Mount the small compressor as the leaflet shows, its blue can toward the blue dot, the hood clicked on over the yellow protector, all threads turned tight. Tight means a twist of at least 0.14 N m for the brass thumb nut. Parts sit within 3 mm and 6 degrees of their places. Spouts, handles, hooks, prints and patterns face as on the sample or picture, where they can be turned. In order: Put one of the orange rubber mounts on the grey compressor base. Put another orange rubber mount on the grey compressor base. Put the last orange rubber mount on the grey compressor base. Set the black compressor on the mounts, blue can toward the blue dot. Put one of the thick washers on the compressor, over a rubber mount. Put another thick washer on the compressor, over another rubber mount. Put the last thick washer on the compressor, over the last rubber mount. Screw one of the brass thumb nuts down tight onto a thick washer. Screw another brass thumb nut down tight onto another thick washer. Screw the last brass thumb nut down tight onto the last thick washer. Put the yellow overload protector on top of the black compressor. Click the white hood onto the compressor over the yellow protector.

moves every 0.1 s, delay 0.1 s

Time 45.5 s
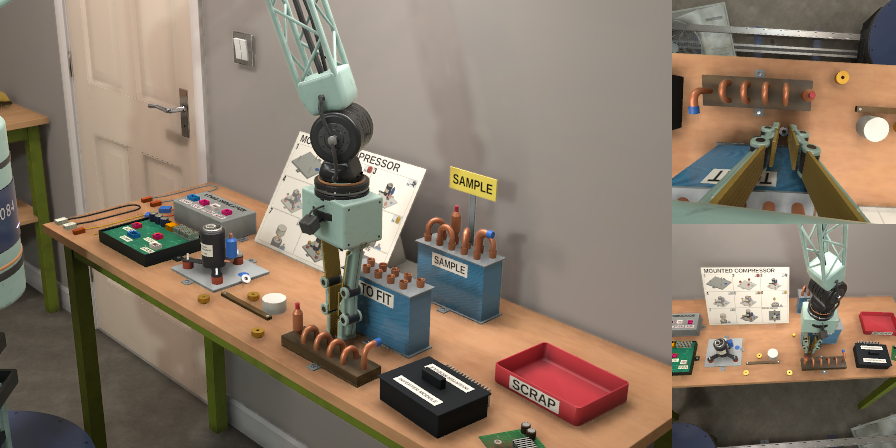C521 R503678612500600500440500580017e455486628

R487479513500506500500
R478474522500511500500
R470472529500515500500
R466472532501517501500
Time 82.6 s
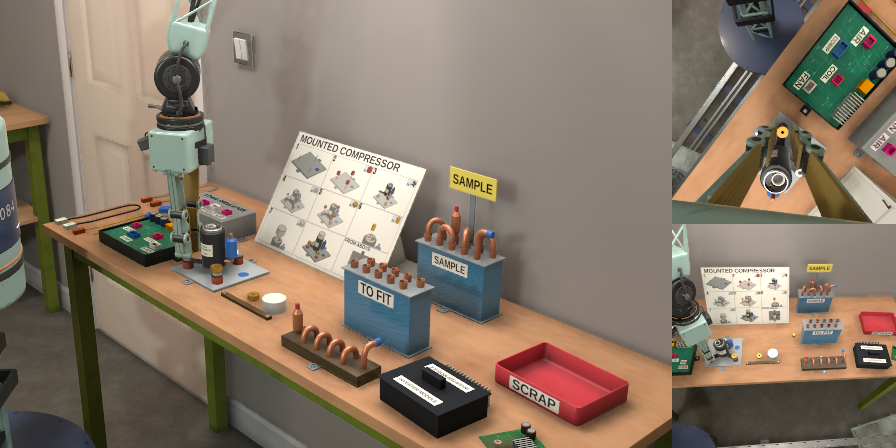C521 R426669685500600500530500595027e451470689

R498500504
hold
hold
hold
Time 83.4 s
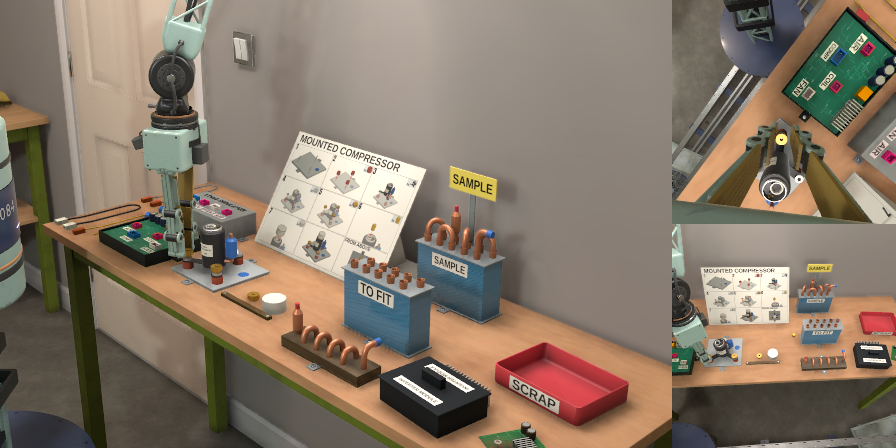C521 R424669686499600499531501595026e451470691

R503500494503498501500
R510500491503499501500
R516500492
R514500498
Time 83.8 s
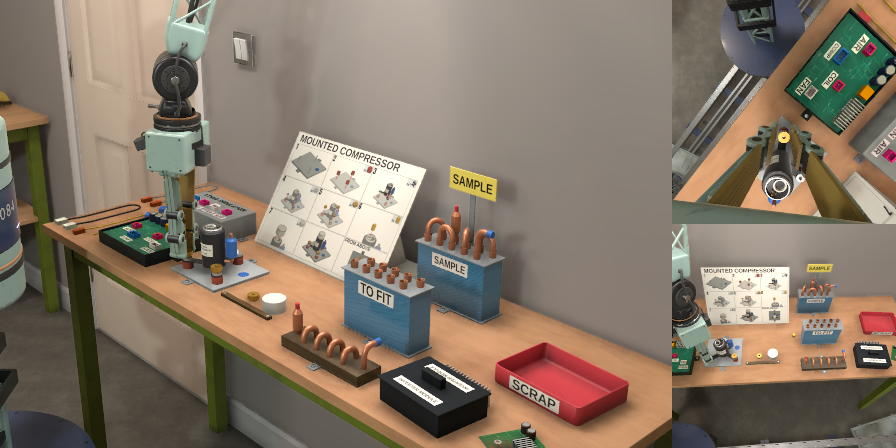C521 R427669684498600502529499596026e451469684

R507499502
R502499504
hold
hold
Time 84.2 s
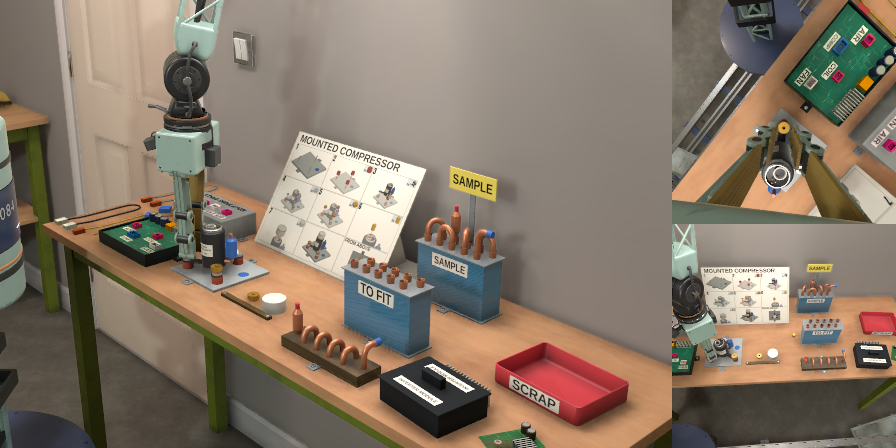C521 R430669684497600502529499596026e450468685

R501501502
R500501504499501501500
R492501507
R483500508
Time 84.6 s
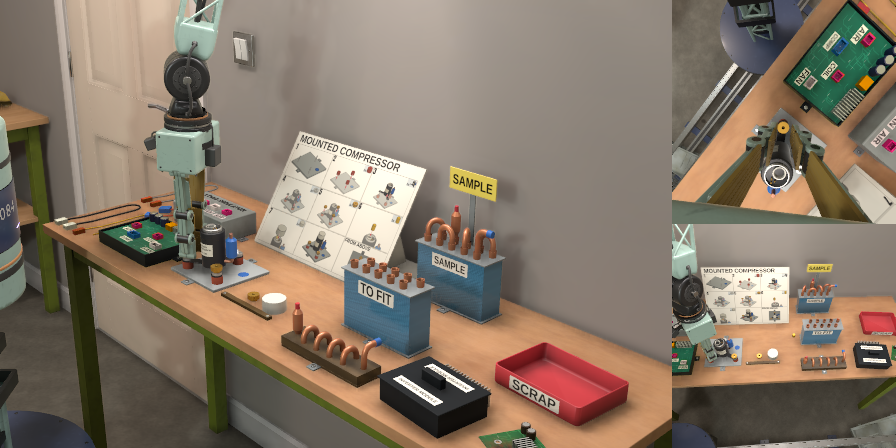C521 R428669685496600500530501595026e450468687

R485500502
R493500495
R507500490
R518500491
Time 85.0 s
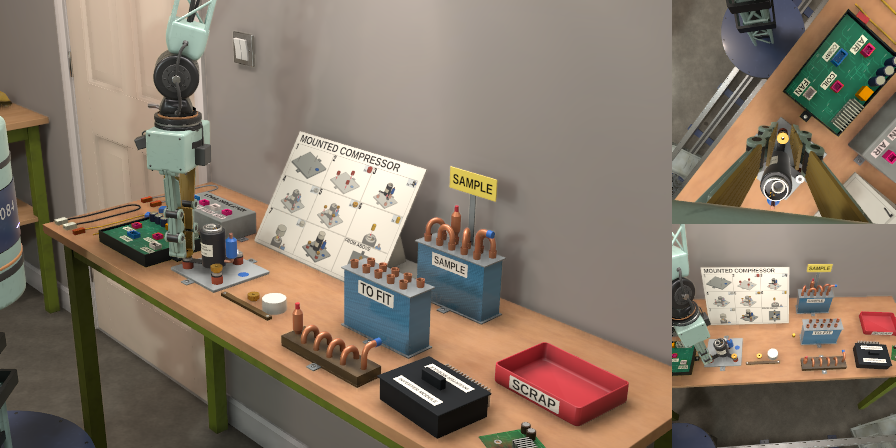C521 R425669684497600500530501595027e451469686

R517500498
R508500506
R493500511
R482500509
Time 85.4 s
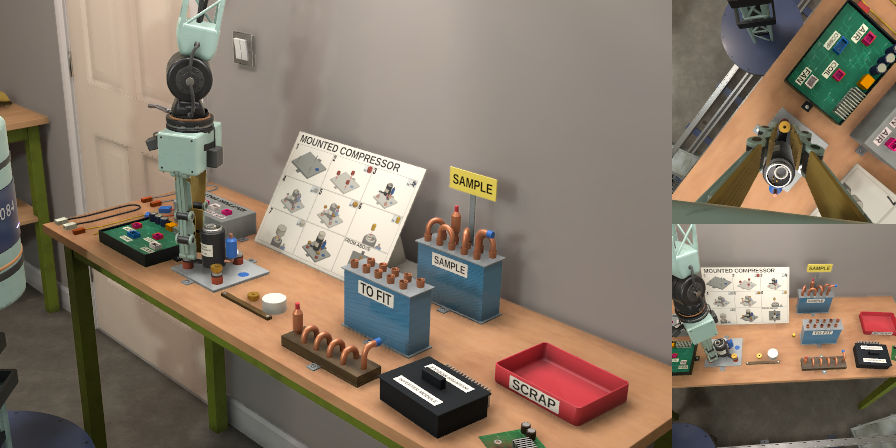C521 R430669684496600501530500595028e450469686

R483500503
R492500495
R507499490
R519500491
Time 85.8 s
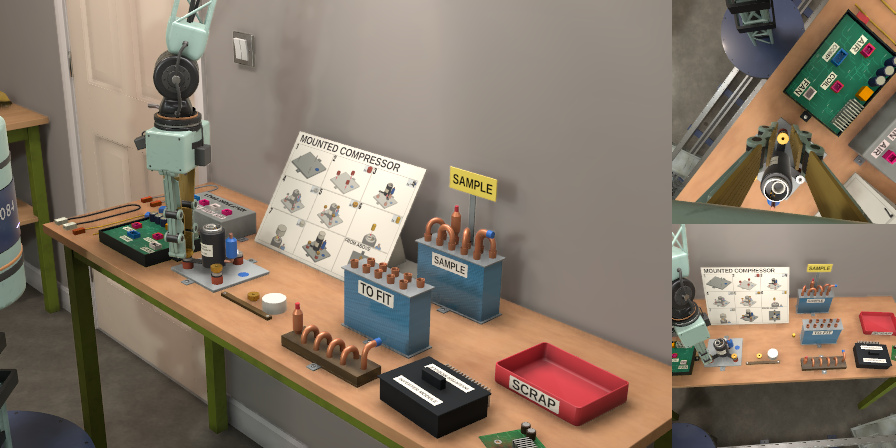C521 R425670684497600500530500595026e451469686

R517500498
R508500506
R493499511
R482499509
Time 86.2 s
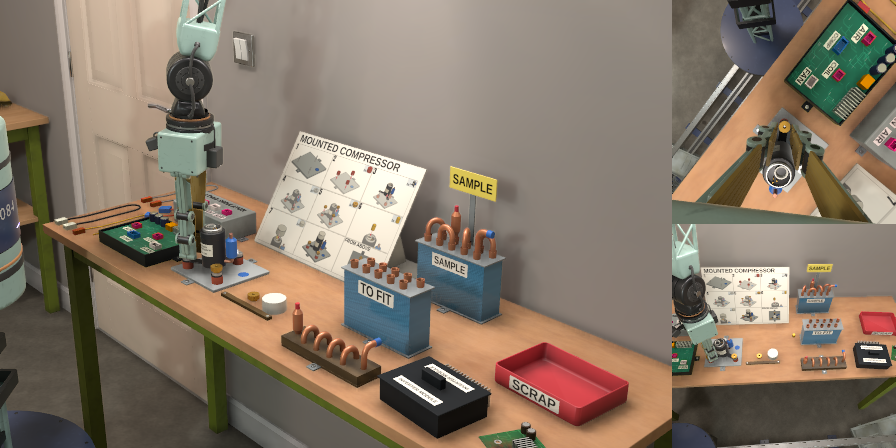C521 R430670684496600501530501595027e451469686

R483499503
R492500495
R508500490
R519500491
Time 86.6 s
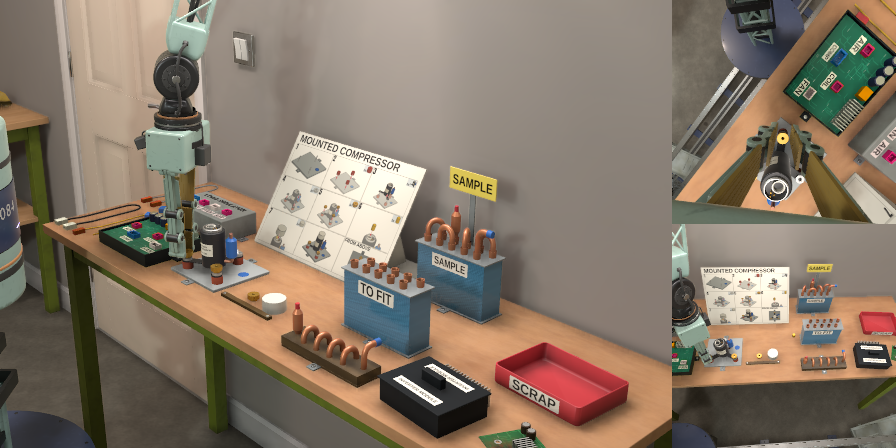C521 R426669684497600501530500596026e451469686

R517500498
R507500506
R493500511
R482500509
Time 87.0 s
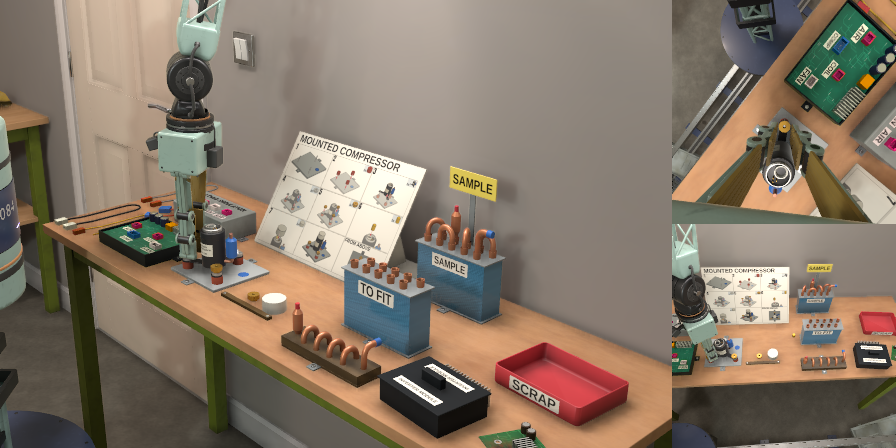C521 R429670684496600501530501595027e450469686

R484500503
R492499495
R507499490
R519500491
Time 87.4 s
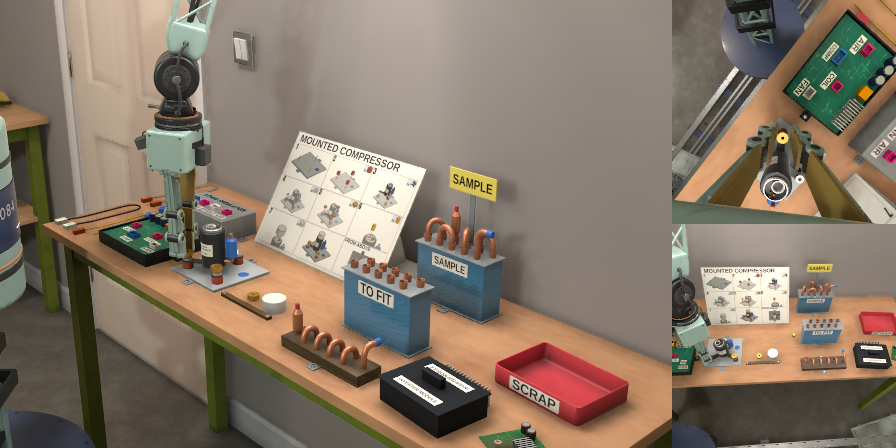C521 R425669684497600500530501595027e451469686

R517500498
R509500506
R499500509499500498500
R493500506499499496500
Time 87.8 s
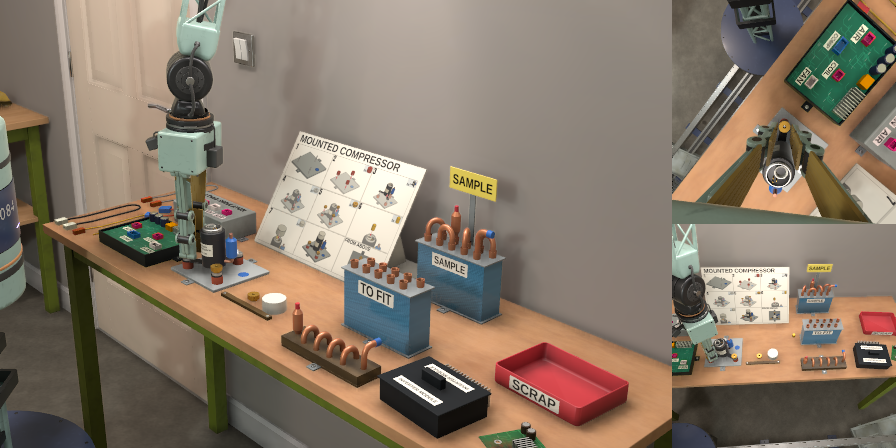C521 R430669684497600500530501596026e450468686

R492500503500492497500
R495501499501484499500
R498501498501480500500
R499500499501480500500
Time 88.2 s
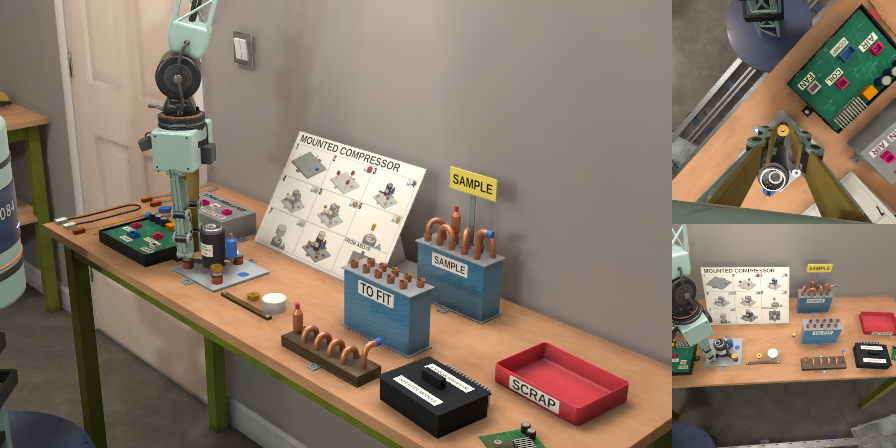C521 R428669684500600500514500599026e451469687

R499500500500487501500
hold
hold
hold
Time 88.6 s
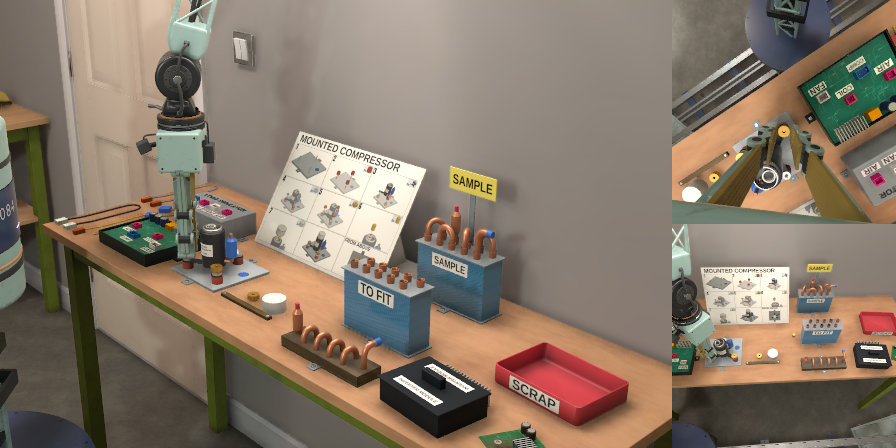C521 R428670684499600500499500600026e451469687

R501500500500500499490
hold
R500500500500500500500
hold
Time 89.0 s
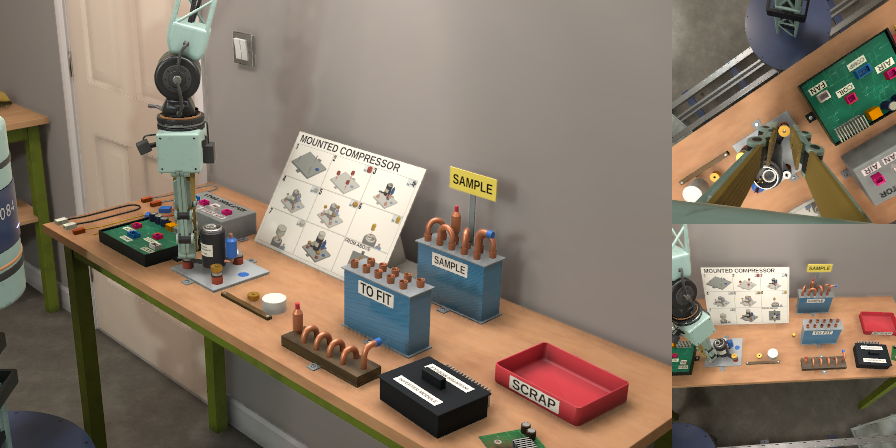C521 R428670684500600500499500600021e451469687

hold
hold
R499500500500502500493
R499500500500515500504
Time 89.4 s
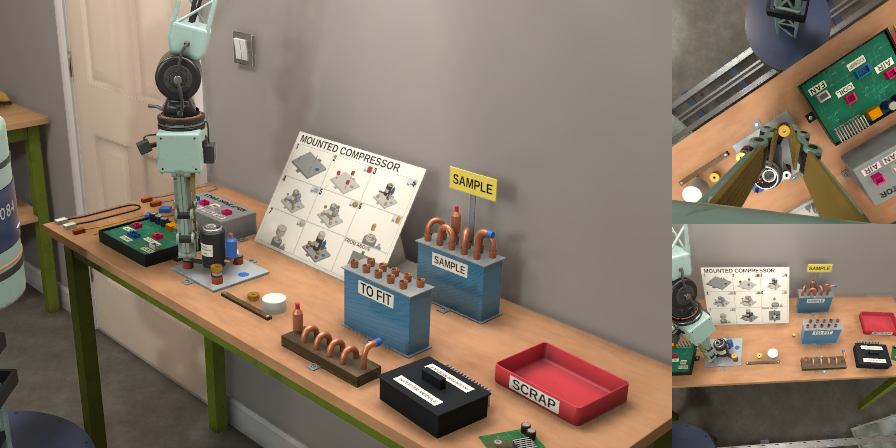C521 R428670684499600500500500600020e451469687

R499500500500528500500
R499500500500534500500
R499500500500533500500
R500500501500527500500
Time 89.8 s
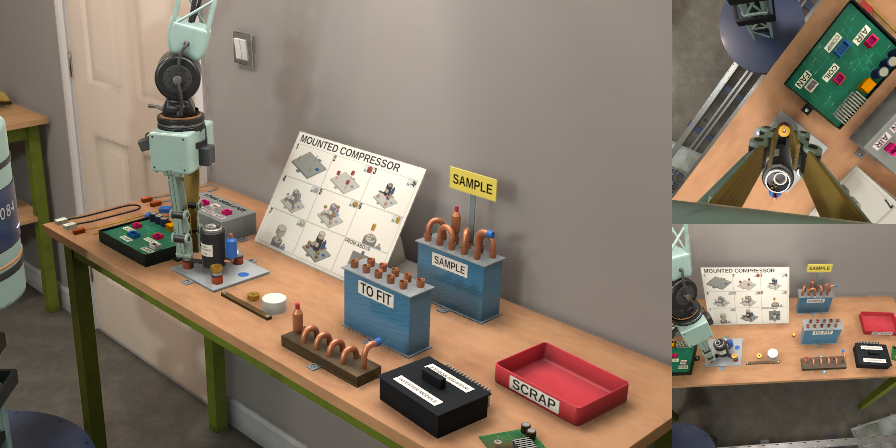C521 R428670684500600500541500591021e451469687

R500500501500519500500
R500500501500511500500
hold
hold
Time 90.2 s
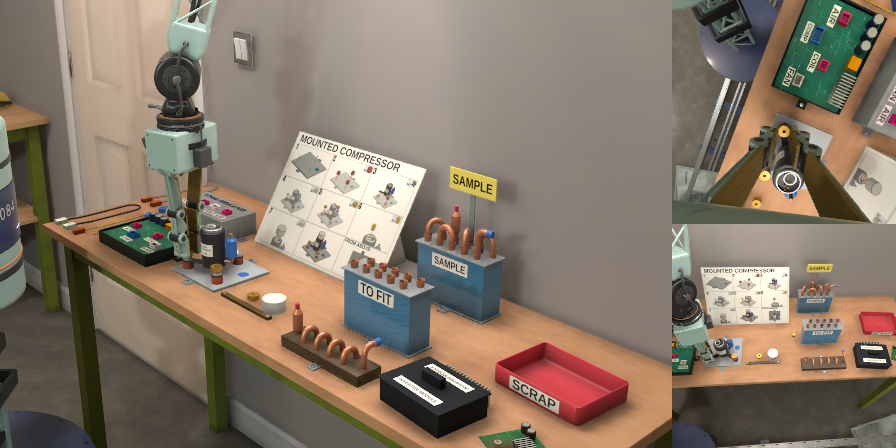C521 R428670684500600500555501583020e451469687

R501500501500501500514
hold
hold
hold
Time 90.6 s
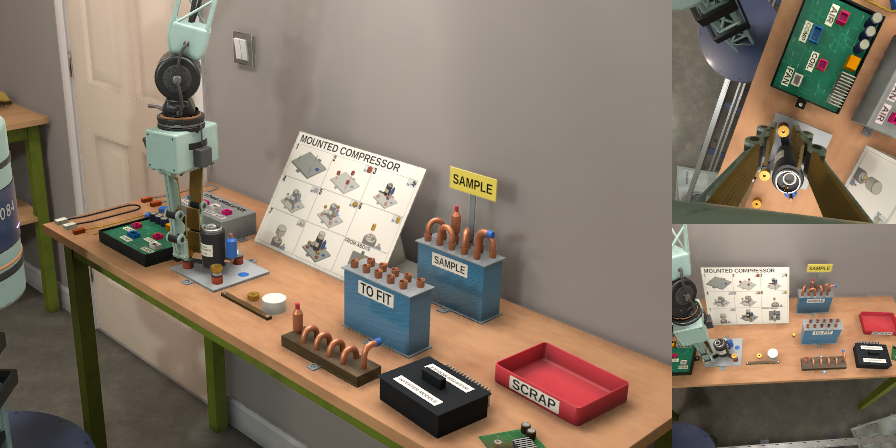C521 R428670684500600499556501583035e451469688

R500498500
R500491500
R500481499
R502467498500498500500
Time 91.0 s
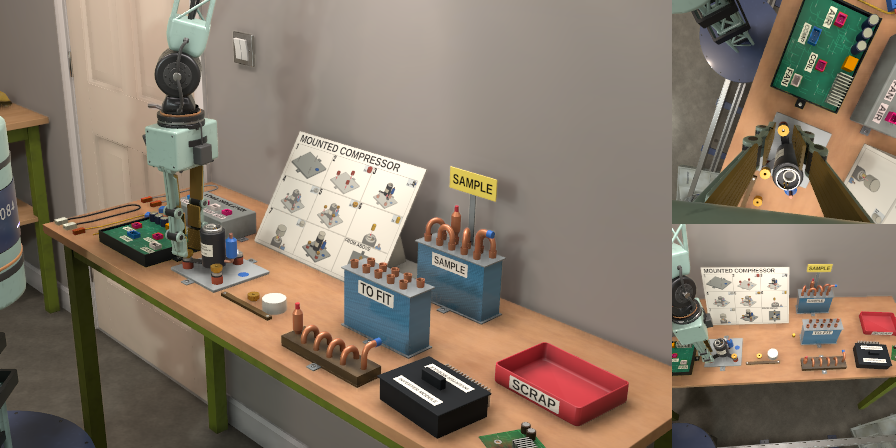C521 R428666684500600500556501583035e448465687

R503458496500496500500
R507455493500493500500
R511459489500489501500
R515470486500485501500
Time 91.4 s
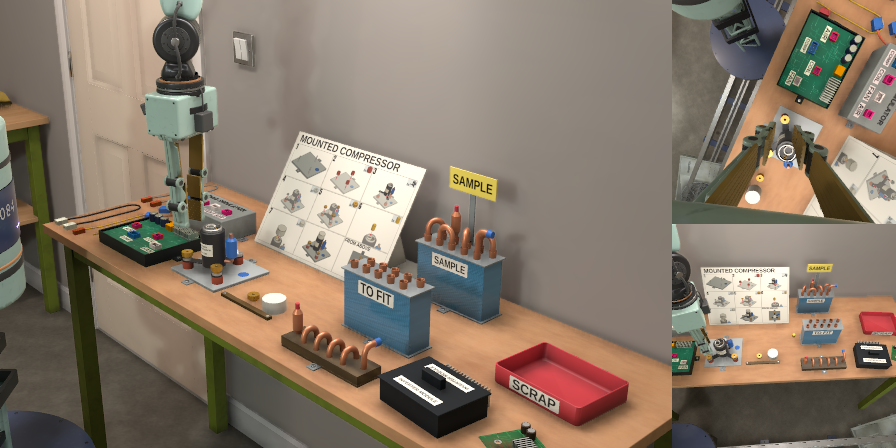C521 R431648681500600500547500588035e431446682

R517480484500482501500
R518491483500481501500
R517497482500481500500
R518502482500482500500
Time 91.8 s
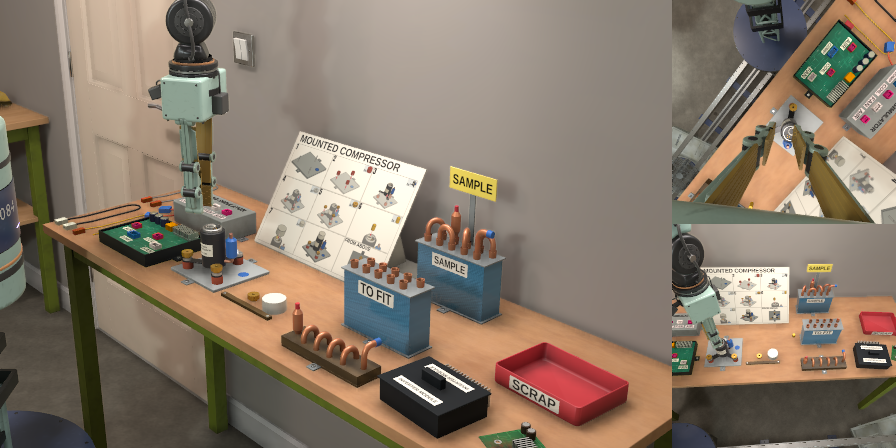C521 R438643674499600500522500598035e426441674

R518505483500482500500
R519508483500482499500
R519510483500481499500
R519512482500481499500
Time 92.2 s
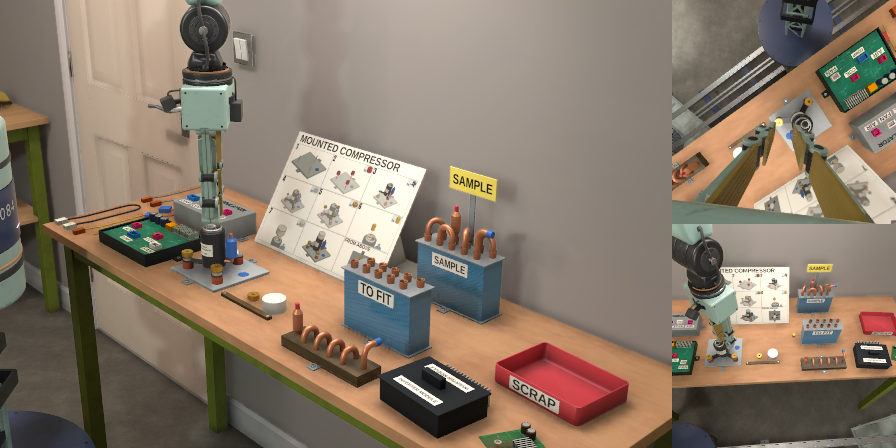C521 R445646667499600500495500600034e431445668

R519514482500481500500
R519516482500482500500
R519517483500482499500
R518519483501481499500
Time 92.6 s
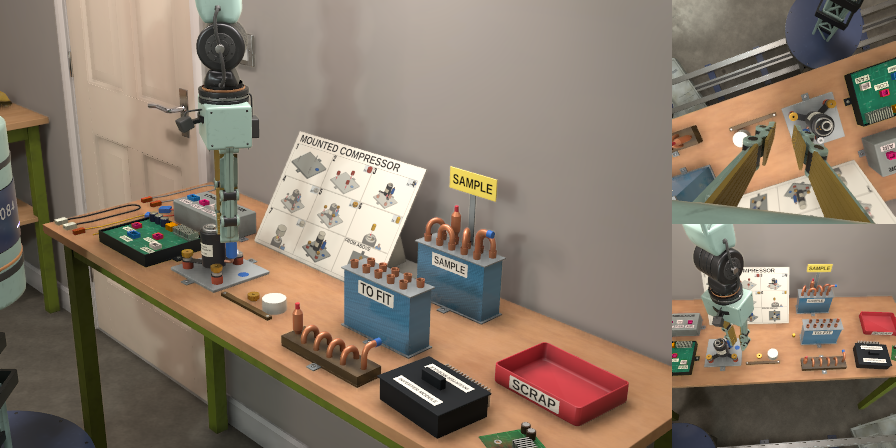C521 R452654660498600500468500595034e438452662

R519520482501481499500
R519521482500482499500
R517522484500483499500
R514521487500486499500
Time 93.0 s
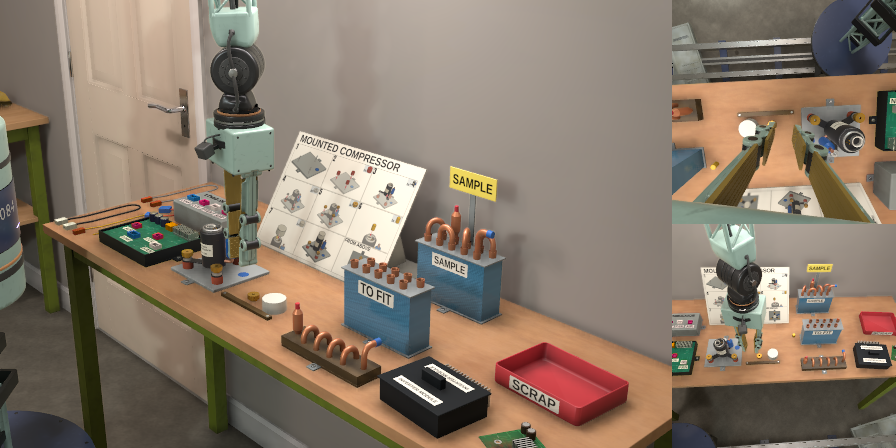C521 R459663653499600500444499583035e445462655

R512518489500489499500
R509512492500492499500
R506509495500495499500
R503504497
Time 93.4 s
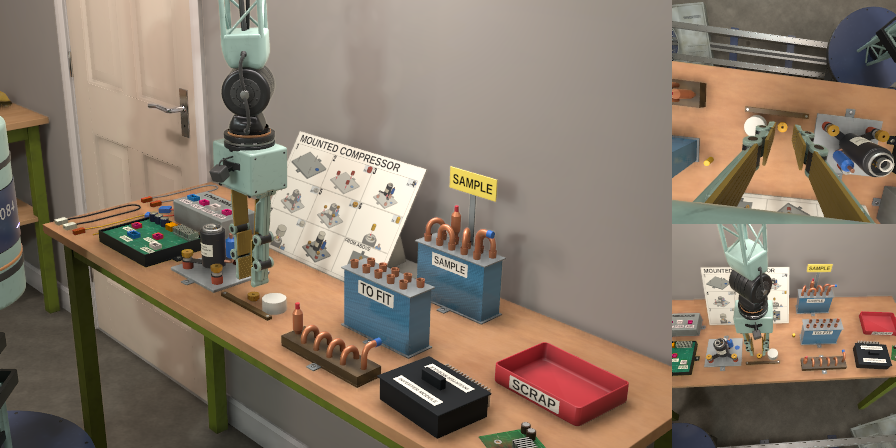C521 R463669649499600500434499575034e449468652

hold
hold
hold
hold
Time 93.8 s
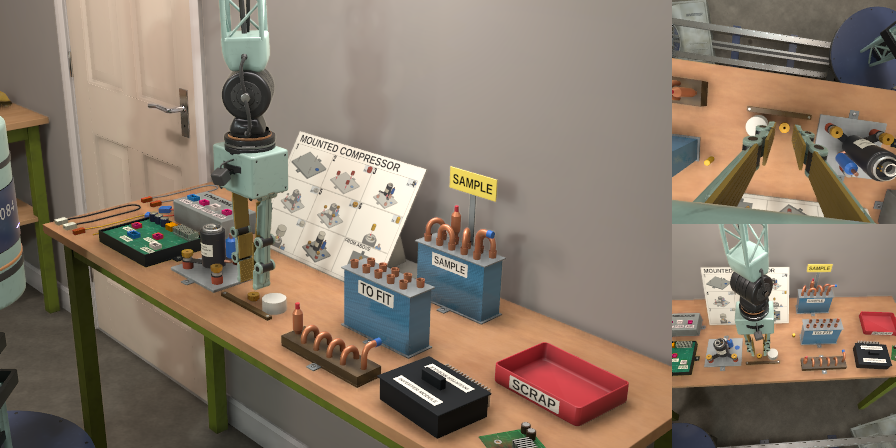C521 R463670649499600500434500575034e449468652

R499505501
R499511501
R499515500
R500515500
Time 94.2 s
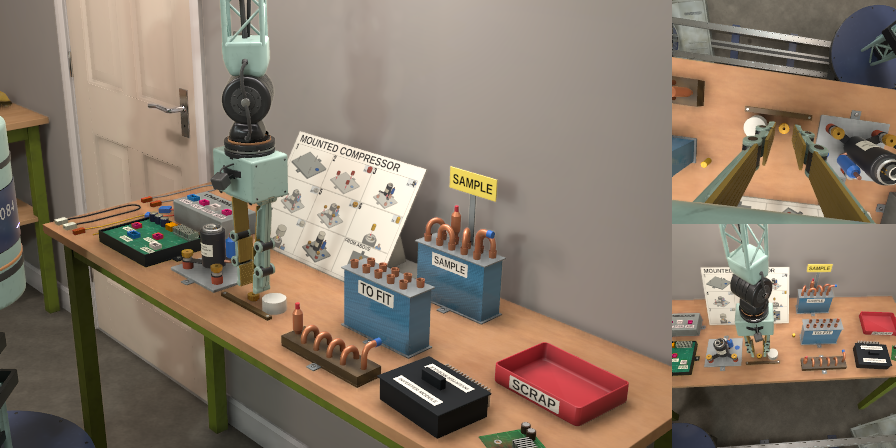C521 R463673649499600500434500575035e452472651

R500512500
R500508500500500500500
R500504499
hold
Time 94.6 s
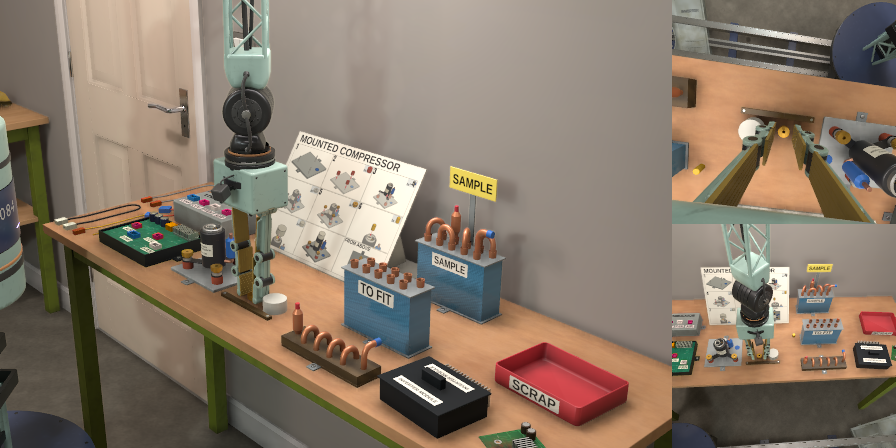C521 R463677649499600500434499575035e454475651

hold
hold
R500500501500500500485
hold
R500500500
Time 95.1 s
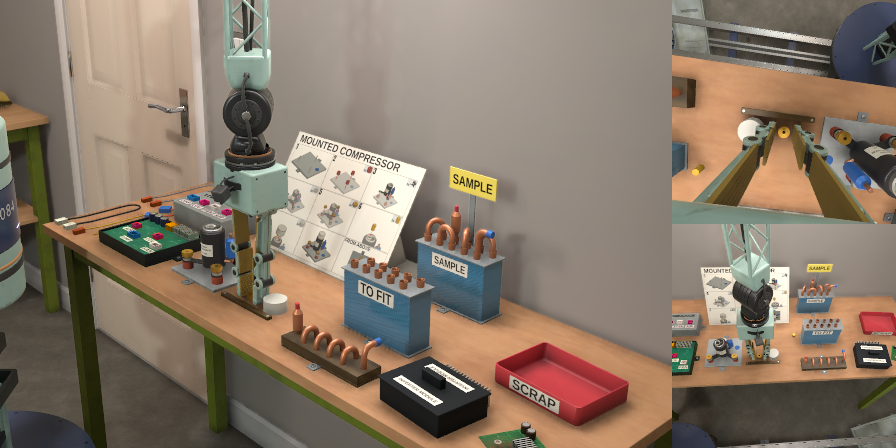C521 R463677649499600500434499575034e454475651

hold
hold
R500500500500500500497
R500496501
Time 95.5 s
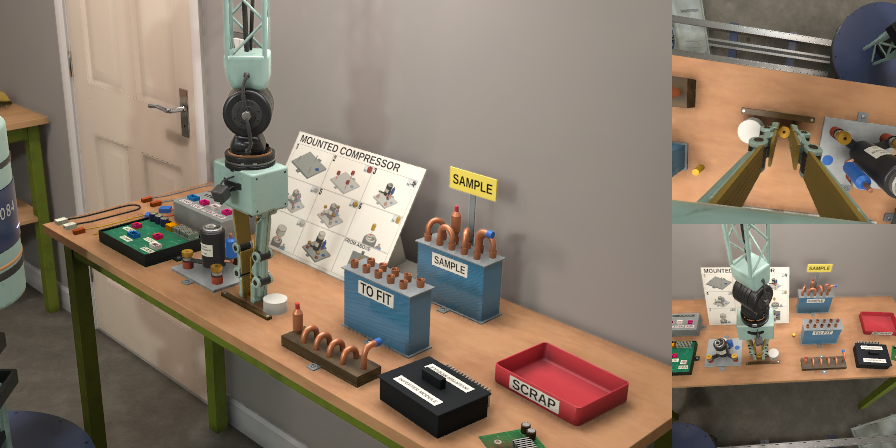C521 R463677649499600500434499575021e454475651

R500489502500499500500
R498479508500496500500
R495471517500493500500
R493465526500490500500
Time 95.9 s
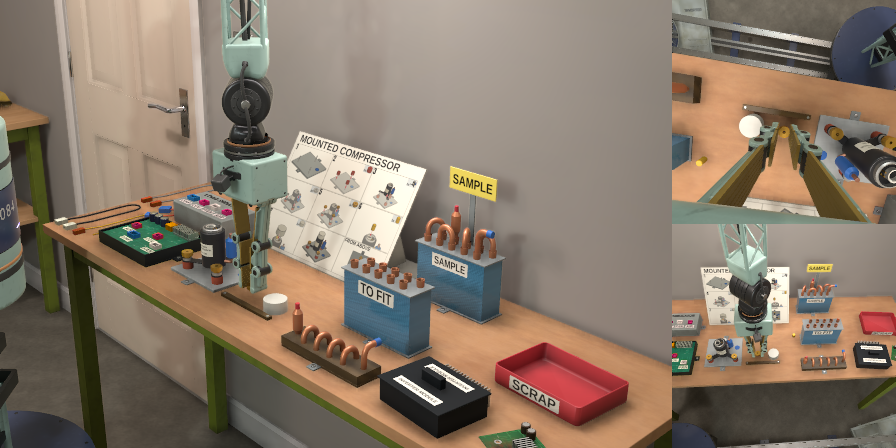C521 R462669653500600500430500571021e449468655

R492463531500487500500
R491464535500485501500
R489467539501484501500
R488472541501484501500
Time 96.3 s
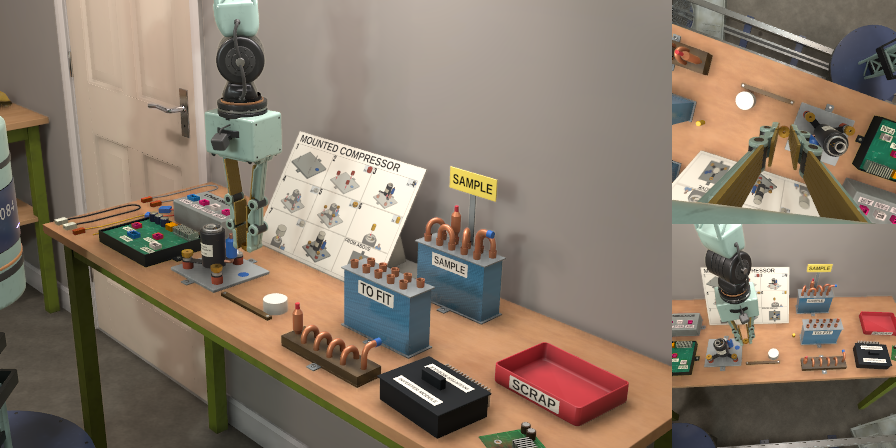C521 R458654667500600499417501555021e439453668

R488478541501483501500
R491489539500484501500
R491501533501486501500
R493516527501489501500
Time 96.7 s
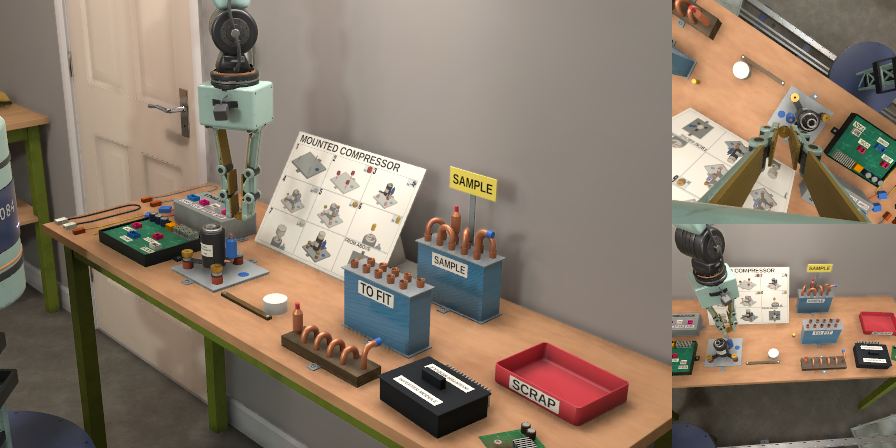C521 R454649683500600499406500535021e434448682

R494528520501492501500
R497535514501494501500
R498533507
R498526502
